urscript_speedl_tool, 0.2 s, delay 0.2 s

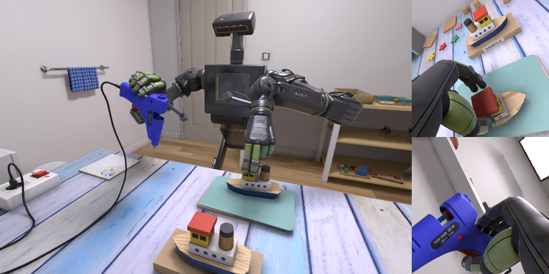R -176 89 540, -42 14 -90, 46 -82 -34, 40, tips 18 10 125, 21 63 125, 4 66 126, -12 68 122, -27 66 109. L 122 268 508, -5 100 -1, 20 3 98, 49, tips 14 -15 125, 24 -78 126, 6 -81 124, -10 -43 56, -22 -42 51. Base. Camera 370, 0 34 94, 100 0 0

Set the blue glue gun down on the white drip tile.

speedl(in_tool([-0.005, -0.014, 0.001, 0.07, 0.05, 0.03]), a=5) # right
rq_move(190) # right
set_thumb([0.000, 0.000, 0.000]) # right
set_index([0.000, 0.000, 0.000]) # right
set_middle([0.000, 0.000, 0.000]) # right
set_ring([0.000, 0.000, 0.000]) # right
set_little([0.000, 0.000, 0.000]) # right
speedl(in_tool([-0.001, -0.002, -0.018, 0.00, 0.00, 0.00]), a=5) # left
rq_move(100) # left
set_thumb([-0.001, -0.007, 0.000]) # left
set_index([0.000, 0.005, 0.000]) # left
set_middle([0.000, 0.000, 0.000]) # left
set_ring([0.000, 0.007, -0.002]) # left
set_little([0.004, 0.007, 0.020]) # left
set_base([0.000, 0.000, 0.00])
